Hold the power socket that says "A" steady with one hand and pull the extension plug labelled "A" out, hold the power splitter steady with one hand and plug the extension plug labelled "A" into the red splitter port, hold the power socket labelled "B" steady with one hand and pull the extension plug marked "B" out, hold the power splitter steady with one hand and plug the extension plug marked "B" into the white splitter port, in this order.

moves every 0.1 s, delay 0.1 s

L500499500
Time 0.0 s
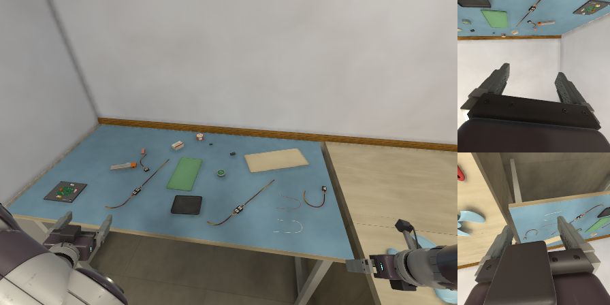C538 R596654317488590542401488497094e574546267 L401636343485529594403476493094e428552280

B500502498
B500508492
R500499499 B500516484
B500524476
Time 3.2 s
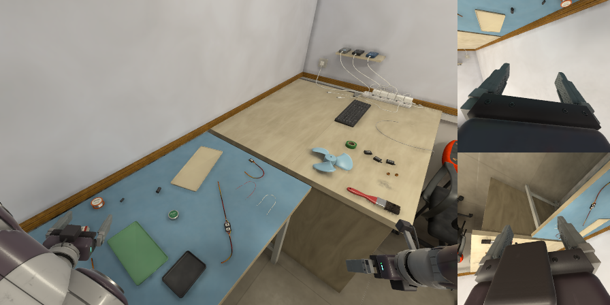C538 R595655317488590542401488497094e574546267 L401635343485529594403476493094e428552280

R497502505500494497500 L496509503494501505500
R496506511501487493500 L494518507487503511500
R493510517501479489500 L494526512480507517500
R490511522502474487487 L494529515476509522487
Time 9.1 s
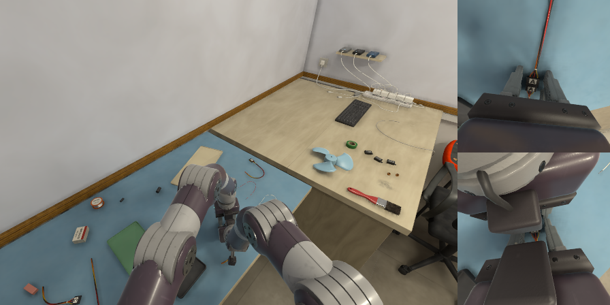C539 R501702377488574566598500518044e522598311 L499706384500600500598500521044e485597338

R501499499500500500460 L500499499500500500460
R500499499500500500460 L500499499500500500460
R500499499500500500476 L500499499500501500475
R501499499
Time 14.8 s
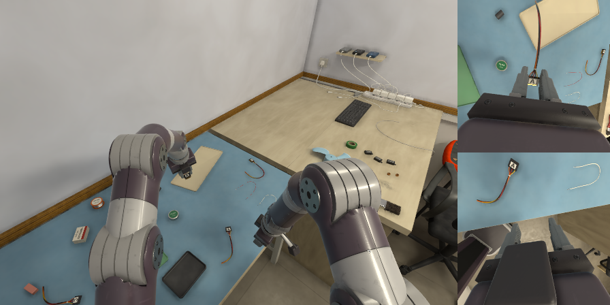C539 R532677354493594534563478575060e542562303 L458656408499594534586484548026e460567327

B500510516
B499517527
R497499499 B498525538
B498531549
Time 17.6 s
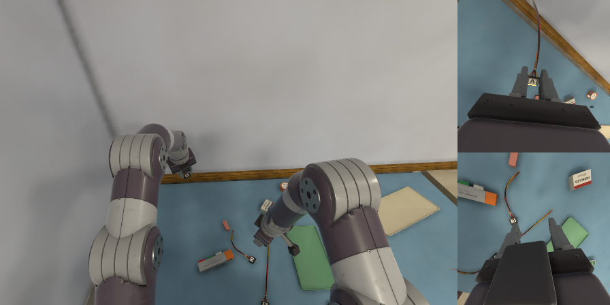C539 R532677354493594534563478575060e542562303 L458656408499594534586484548026e460567327

R495502498498495500500 L498502485499499500500
R487506497496489500500 L497506471497499500500
R475510495494479502500e496517501 L502513458495500500500e499492494
R465513494491469504500 L510521450492501500500
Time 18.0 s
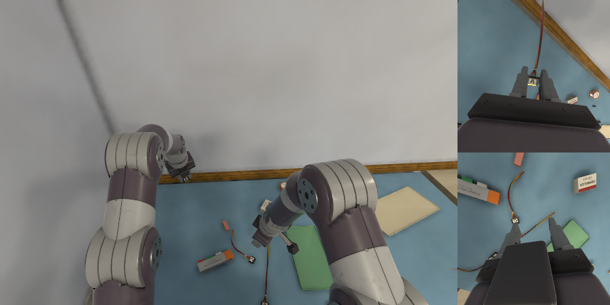C539 R529679353491595530557480580060e541563304 L457658402499595532586484549026e460564324

R461513493490465505500 L516527447490502500500
R461512492491464507500 L518531448489503500500
R462511491493465509500 L518533450488504500500
R463510491494467510500 L518533451488505500500
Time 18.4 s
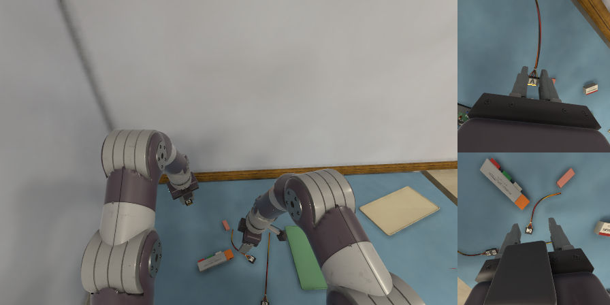C538 R513684351475597508513495599060e538573308 L463669381499598520587491548026e462560321

R467509491496470511500 L516536452489505500500
R471509491497474511500 L514539457490504500500
R480508493498481509500 L511536469493503500500
R489507496499489506500 L506529481496502500500
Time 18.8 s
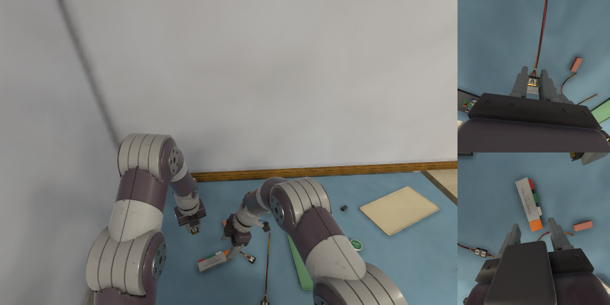C538 R499689347463592487468501595060e534583313 L470685361500600504590498543026e467565325

R495504498 L503515491
R499501498500499501500
L501499498
hold
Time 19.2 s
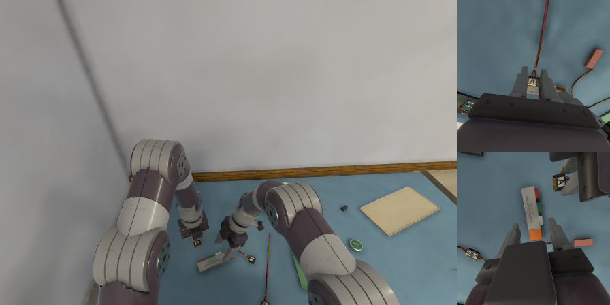C539 R496691346460590482459500591060e533587314 L471693356500600500591500541026e468570328

R500501499 L500501499
R496506498 L500507498500501500500
R492512496 L501515495
R490517495500501500500 L501521494500501500500
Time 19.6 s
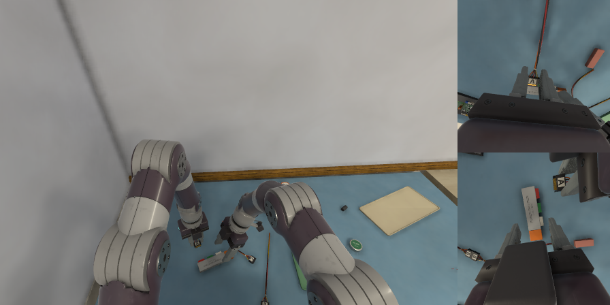C538 R495692346460590482459500591060e532588315 L471694356500600500591500541026e468571329

R490518495 L501522493
R494515497 L501518495
R498510498 L500513498
R500507498 L500509499
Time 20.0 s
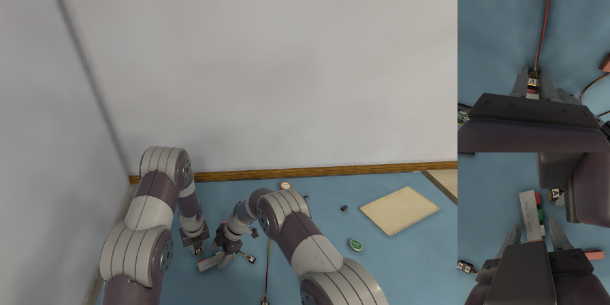C539 R491700345460590482460500591060e529594315 L471704354500600500592500540026e469578332

R501505498 L501506499
R501502499 L501503499
hold
hold
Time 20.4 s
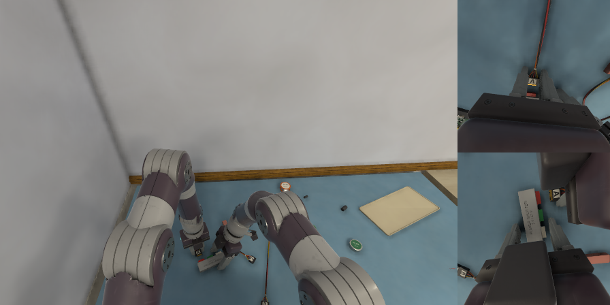C538 R491702345460590482460500592060e529596317 L471706354500600500592500540026e469581334

R501500500500500500460
R501500500500500500460
R501500499500500500460
R501500499500500500490
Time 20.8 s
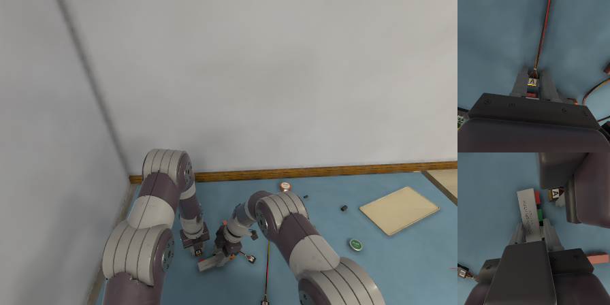C538 R491702345460590482460500592039e529596317 L471706354500600500592500540026e469581334

R501500499500500500490
R500500499500500500490
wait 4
L502500498
L504497496500501500500
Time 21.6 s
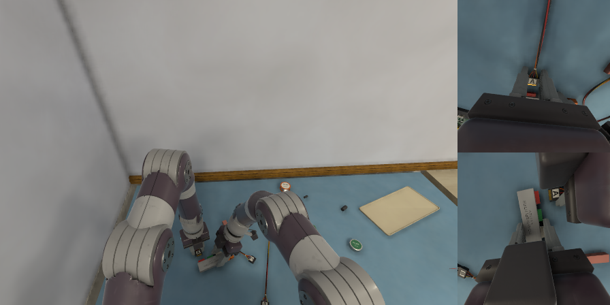C538 R491702345460590482460500592039e529596317 L471706354500600500592500540026e469581334

L505496494
L504497492
L503499492
L503499494
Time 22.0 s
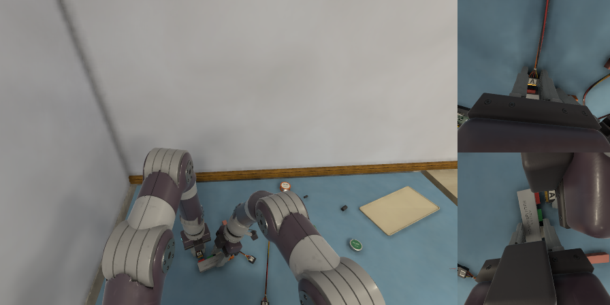C538 R491702345460590482460500592039e529596316 L473705352500600500592500539026e470579333

L502499496
hold
hold
hold
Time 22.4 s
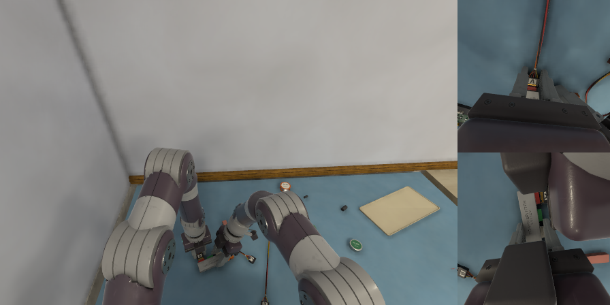C538 R491702345460590482460500592039e529596316 L473705350500600500592500539026e471579333

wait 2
L501499497
R500500499500501500500 L502499495
R500500501500502500500 L503499493
R499500502500503500500 L503499492
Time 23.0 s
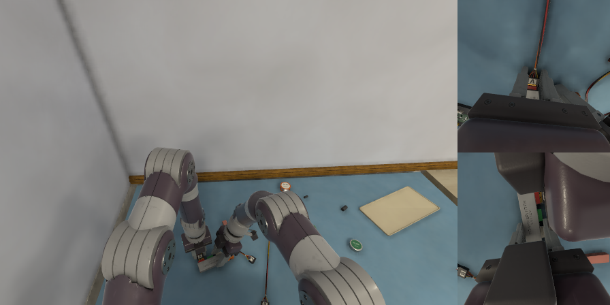C538 R491702345460590482460500592039e529596316 L474705350500600500592500539026e472579332

R498500504500505500500 L503500491
R497500505 L503500491
R497500506501506500500 L503500491
R497500507 L503500492
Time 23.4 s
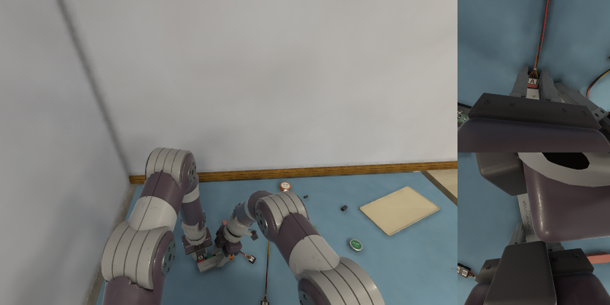C538 R491702345460590481461502592039e529596317 L474705349500600501592500539026e472579332

hold
hold
R498500504502503501500 L502500494
R499500502502502501500 L501500496
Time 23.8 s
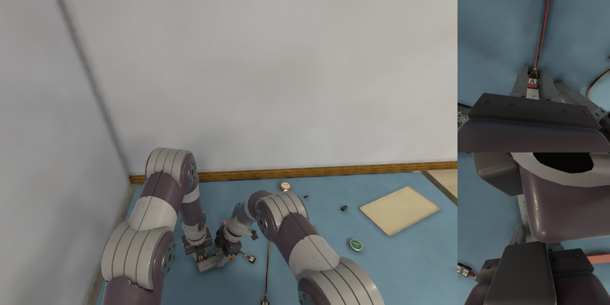C538 R491702345460590481461502592039e529596317 L474705349500600502592500539026e472578332

R500500500502499501500 L501500498
R501500498501497500500 L500500500
hold
hold
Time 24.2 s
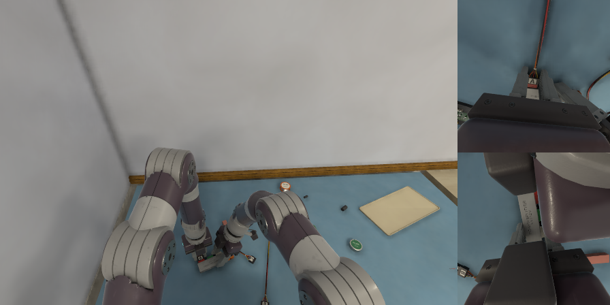C538 R491702345460590482459500591039e529596316 L474705348500600499592500539026e472579332

R501500498500500500500 L500499500
R500500499500501500513 L501499499501500500511
hold
hold
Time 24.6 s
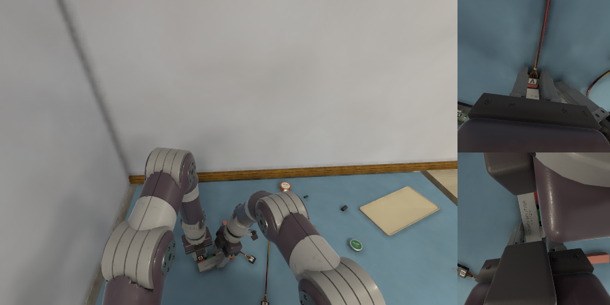C538 R491702345460590482460500592052e529596316 L474705348500600500592500539026e472579332

hold
hold
hold
R500499500 L500498499
R500493500 L500492499
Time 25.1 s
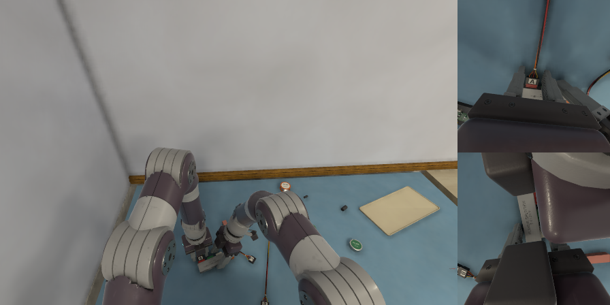C538 R491702345460590482460500592052e529596316 L474705348500600500592500539037e472579332

R501485499 L500485500
R504479498501502499500 L498479504502499500500
R508478497501506497500 L495476511504498500500
R515476497502511495500 L489474525507496499500
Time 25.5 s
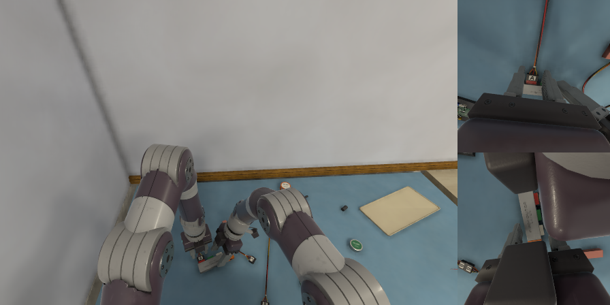C539 R492697345460590483461500592052e529591314 L474700349500600501592499540037e471574329

R522475497503517493497 L483473536510494499500
R525477496504521491500 L478473541512493500500
R525479496505524491500 L475474542512494500504
R524481497506527492500 L473476541512494500500
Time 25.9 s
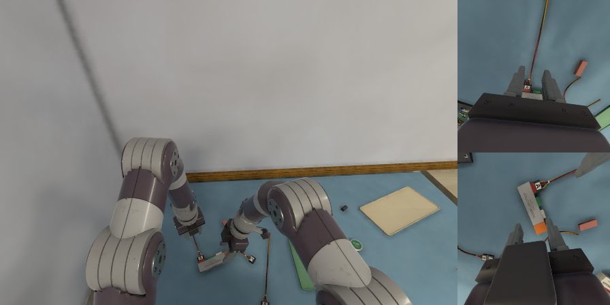C539 R500687344466594496484498599049e533577308 L467688364501599515588493546037e465567325

R522483498506530493497 L473479538511494501500
R517484500507532495500 L475482533509496501500
R512486501508532497500 L479485527507497501504
R507490502507526499500 L486491517505498501500
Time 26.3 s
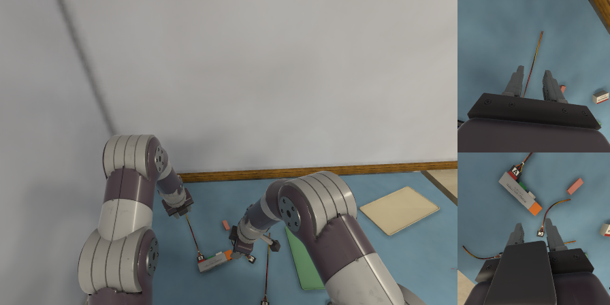C538 R509680343478596518527488596046e534566300 L455679380499596529584485551041e458565325

R502495502506519501500 L492495509
R501498501503511501500 L497497504501500501500
R501499499501504500497
hold
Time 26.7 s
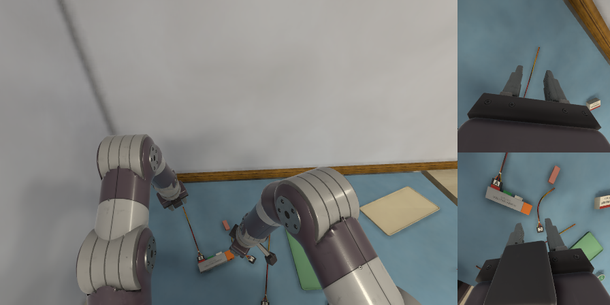C538 R510677344485594531554481582046e532562297 L451677386497594533584484552045e456565325

hold
hold
hold
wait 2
R501499499 B495498493
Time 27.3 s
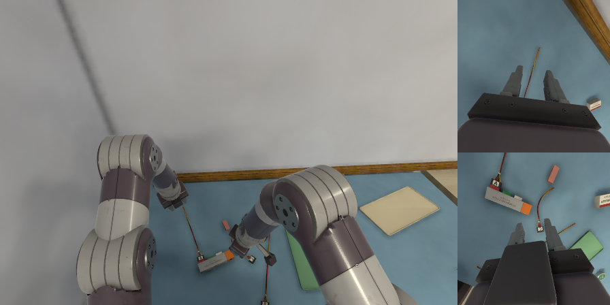C538 R510677344486594531554481582043e531562298 L451677386497594533584484552045e456565325

B486495479
B476493465
B468490453
B461488442
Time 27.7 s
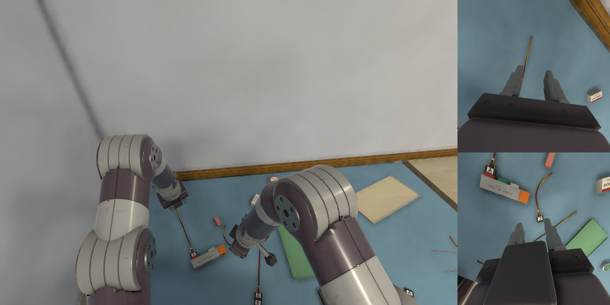C539 R511677343486594531554481582043e530561298 L451677385497594533584484552045e455565324

B455487434
B452487430
B450486427
B451486428
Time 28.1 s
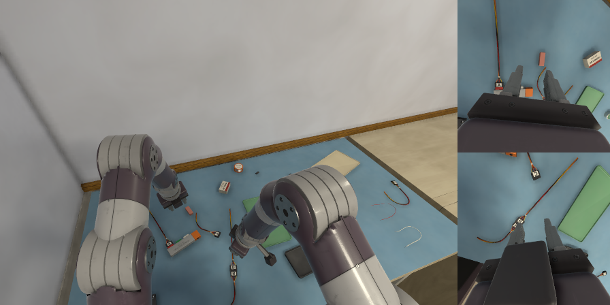C539 R510677344486594531554481582043e529561301 L451677386497594533584484552045e453565326

B455487433
B460489441
B467490452
B476492464
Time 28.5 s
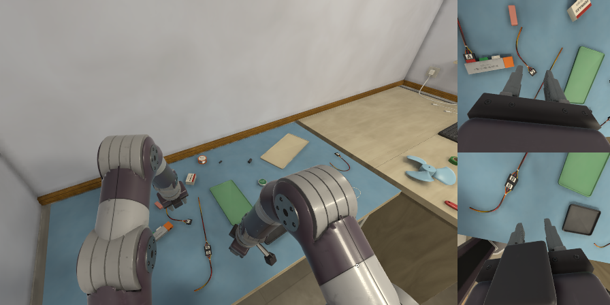C538 R510677345486594531554481582043e529562301 L451677386497594534584484552045e454565327

B486495478
hold
hold
hold
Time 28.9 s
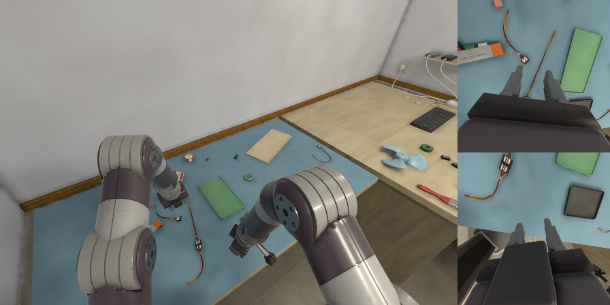C538 R510677345486594531554481582043e531562299 L451677386497594534584484552045e456566326

hold
hold
hold
hold
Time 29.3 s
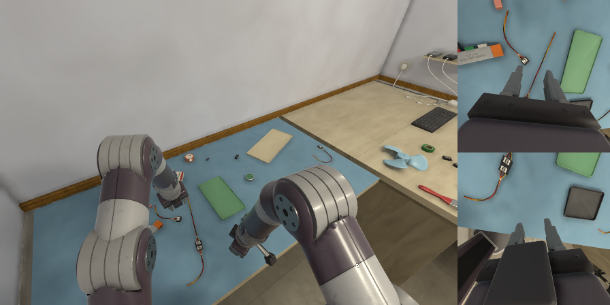C538 R510677344486594531554481582043e531562298 L451677386497594534584484552045e456565325

hold
hold
hold
R490506502502507502500 L509506491496502500500
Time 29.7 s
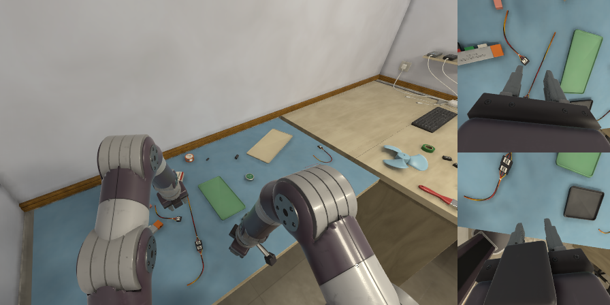C539 R510677344486594531554481582043e531562298 L451677386497594533584484552045e456565325

R478513506505515505500 L518515482492505500500
R464518508507522510500 L526520474489508500500
R452519508508527514500 L532522467486510500500
R446517505508527517500 L532521463485511501500
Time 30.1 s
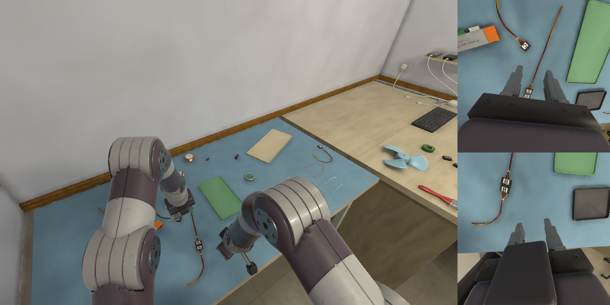C539 R499684347486590541575482564043e525568298 L459684378499598521588491546045e460568327

R447515502508524518500 L529519463485511501500
R457515500507518516500 L523518470488508500500
R470514500505512512500 L515516480492505500500
R484508500503506507500 L508509489496503500500
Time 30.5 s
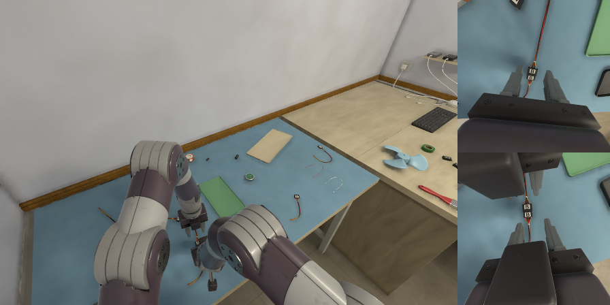C538 R479691349482582555593496536043e511581295 L471693364500600502594499535045e467572330

hold
hold
hold
R497505508504500502500 L499510502
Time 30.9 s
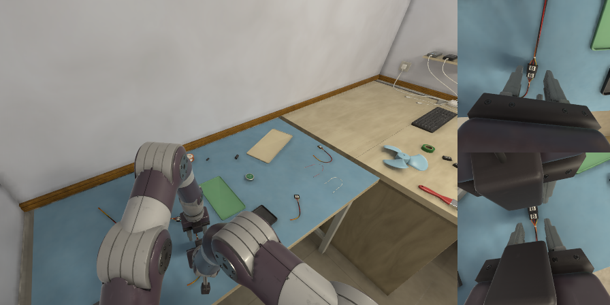C538 R476693349481580557594500533043e509585294 L472694363500600500594500533045e469574330

R494512515507501503500 L497520505501501500500
R496516514506501503500 L497523505
R498515508504501502500 L498519503
R500512502 L500514500
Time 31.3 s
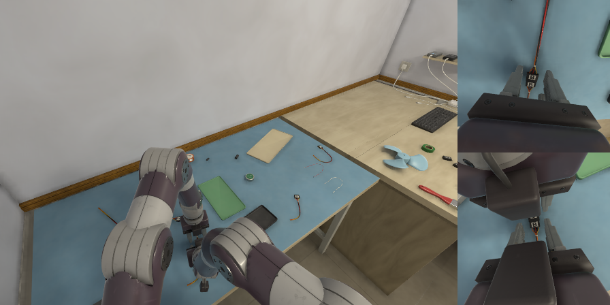C539 R475698355479575563595500532043e508592295 L471703364500600500595500532045e468580334

R500509499 L501509499
Re502508499 L501504499e500503502
R500501499
hold
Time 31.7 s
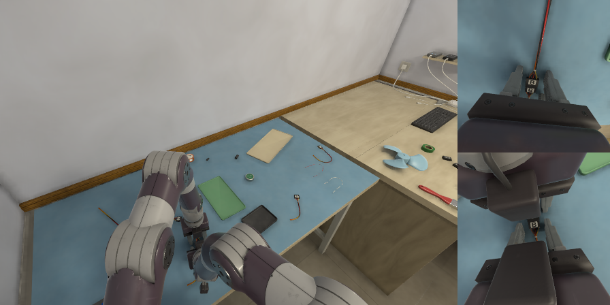C538 R474701355479574564595500531043e507597296 L470706365500600500595500532045e468584336

hold
R501501500
R501503500
hold
hold
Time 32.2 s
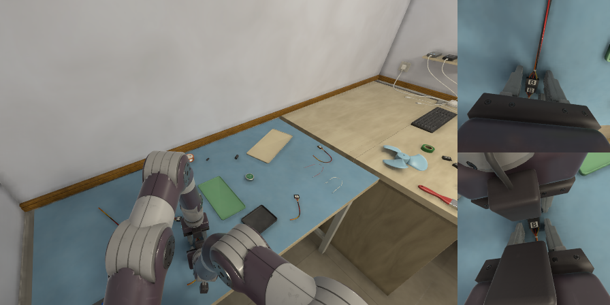C538 R474702356479574564595500531043e507598297 L470706365500600500595500532045e468584337

R500500504 L501499497
R498497507 L501497496
R498498507 L501498497
hold
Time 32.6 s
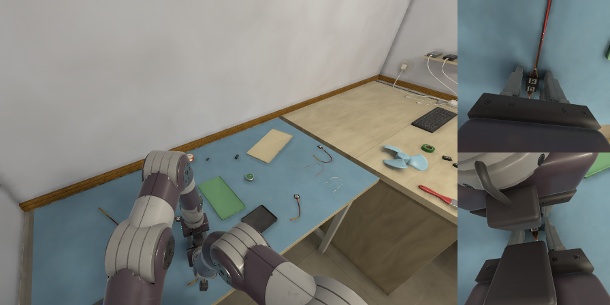C538 R473701357479574564595500531043e507597297 L470706364500600500595500532045e468583335

L501499498
hold
hold
R501499499500500500460 L501499500500500500460
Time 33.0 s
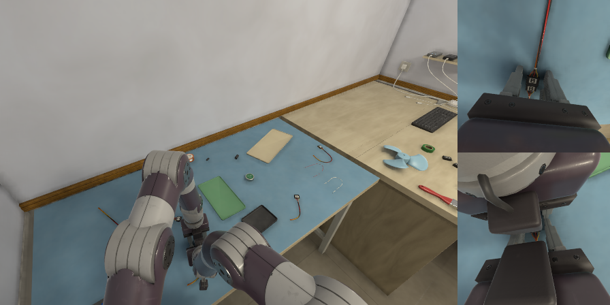C538 R473701357479574564595500531043e507598297 L471706364500600501595500532045e468583336

R501499499500500500460 L501499500500500500460
R500499499500500500465 L500499499500500500468
R500499499
hold
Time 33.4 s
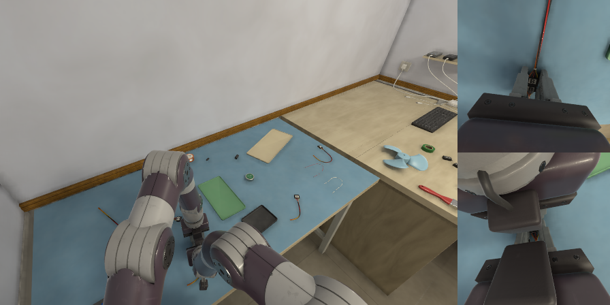C538 R473701357479574563595500531023e507597297 L470706364500600500595500532026e468583335

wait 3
L500499502
L499499505
R501499499 L498499509
R502499497500500500500 L497499512
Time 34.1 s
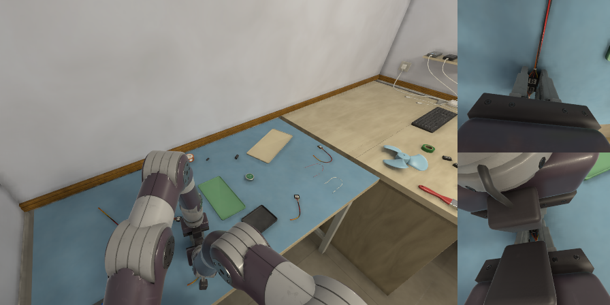C538 R473701358479574564595500531023e507598297 L470706364500600499595500532026e468583336

L496499514
R502499495 L496499512
L498498506
hold
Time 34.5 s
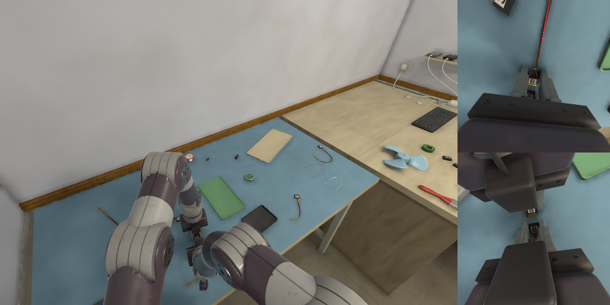C538 R474701357479574564595500531023e507597297 L469706369500600500595500532026e467585337

L501499500
hold
R501499499500500500517
hold
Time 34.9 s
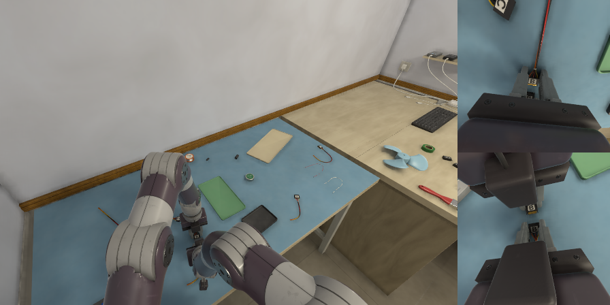C538 R473701357479574564595500531023e507598297 L468706370500600500595500532026e467585337

hold
hold
R500498499 L501497499
R500492499 L501491499
R501485499 L501484499
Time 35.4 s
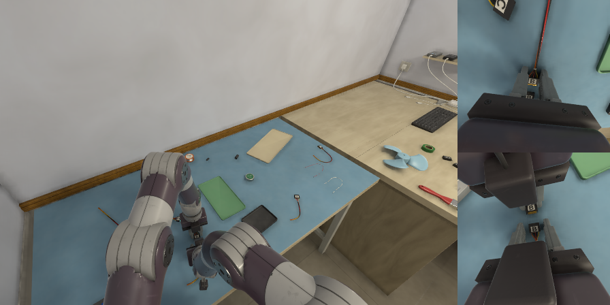C538 R473701357479574564595500531040e507597297 L468705370500600500595500532026e467585337

R502483497498501501500 L500476500
R505483496496502502500 L501468503502500500500
R512480495493505504500 L501457511505499500500
R519476494489508507503 L502449518508499500500
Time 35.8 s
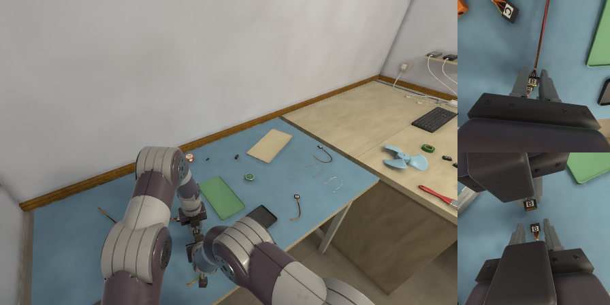C538 R474695356479576562595503530040e509591296 L468696371500600502595499532026e466577333

R527475494485513511500 L505445524511499499500
R534476494483517513503 L508446528513499499500
R539479494481521515500 L511450528513499498500
R541481493479524516503 L515455525512499498500
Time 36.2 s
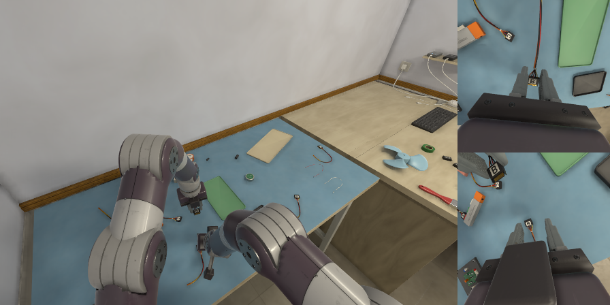C538 R485684354477584550597521510046e521579294 L470673382501598518594493533026e466564324

R541484492478526517500 L520463519510500498500
R538487491478526516503 L522473513508501498500
R530492492482522512500 L521484506505502498500
R521496495486517509500 L517492501
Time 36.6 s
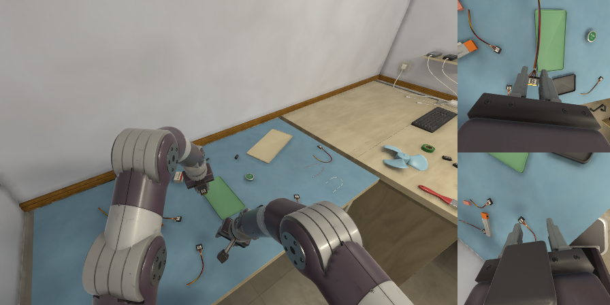C538 R501677351470590532585541466052e536573292 L477657391504595532594485532026e468558318

R512499497492510505500 L509497499501501499500
hold
L500499498
hold
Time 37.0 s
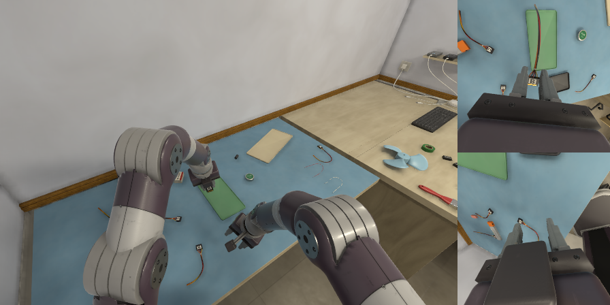C538 R507676350467591526574542447052e539571293 L482656391506594534594484530026e470557317

hold
hold
hold
hold
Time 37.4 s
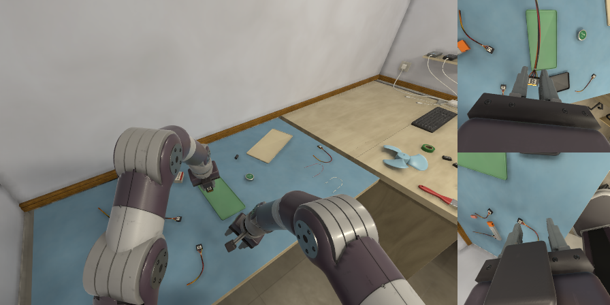C538 R507677350467591526574542447052e539571293 L482656391506594534594483530026e470557317

hold
hold
hold
hold
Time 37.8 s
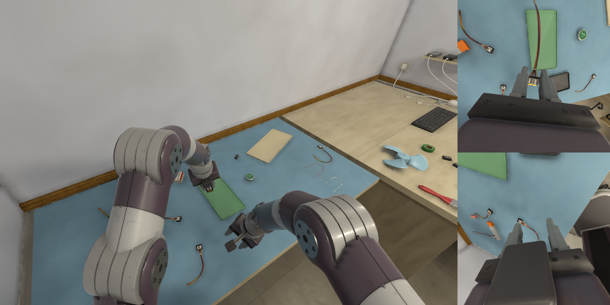C538 R507677350467591526574542448052e539571293 L482656391506594534594483530026e470557317

B503500505
B509501515
B516502526
R500500501 B522502537
